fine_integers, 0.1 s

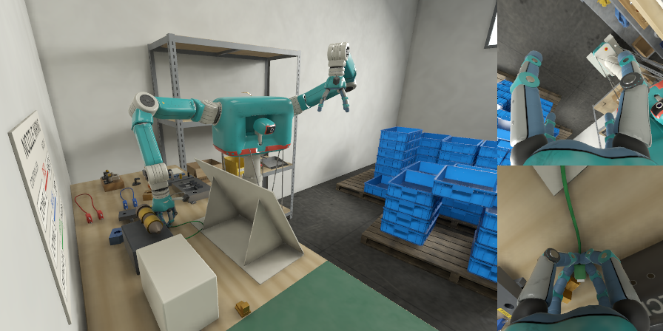R 340 -558 12, 3 6 -100, 38 -92 -5, 11, tips 0 -6 117, 5 0 117, 0 18 122, -20 0 122. L 465 132 433, 0 0 -100, 0 -100 0, 126, tips 0 73 123, 73 0 123, 0 -73 123, -73 0 123. Base. Camera 1203 -652 510, -84 44 -30, 47 89 -1
33967,-55824,1218,-30277,-5935,-582,1068,0,-602,11745,527,0,11729,0,1806,12212,-1954,0,12210,46543,13161,43299,31392,9,67,12610,0,7271,12313,7279,0,12308,0,-7277,12309,-7280,0,12308,0,0,0

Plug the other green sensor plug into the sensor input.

33886,-55688,1188,-30237,-5914,-567,0,0,-306,11548,-272,0,11229,0,-193,11112,246,0,11110,46576,13128,43290,31395,11,56,12610,0,7273,12311,7280,0,12308,0,-7278,12309,-7280,0,12308,0,0,0
